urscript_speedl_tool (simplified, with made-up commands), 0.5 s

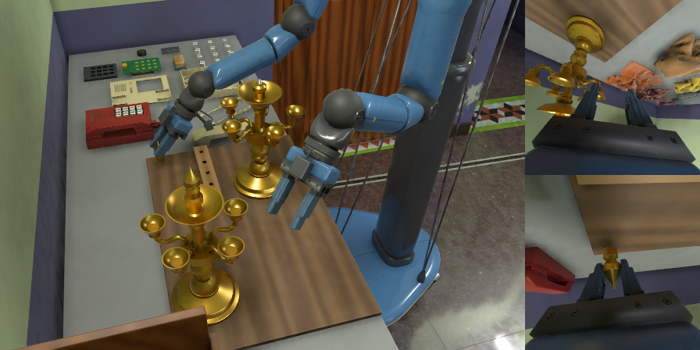R -292 889 1116, -59 76 -29, 43 0 -90, 30. L 46 686 661, -46 75 -47, 72 0 -70, 48. Base. Camera 955, 0 66 75, 100 0 0

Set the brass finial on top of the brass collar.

right: speedl(in_tool([-0.114, 0.090, -0.158, -0.10, 0.01, -0.12]), a=5)
right: rq_move(255)
left: speedl(in_tool([0.000, 0.000, 0.000, 0.00, 0.00, 0.00]), a=5)
left: rq_move(126)
set_base([0.000, 0.000, 0.000])
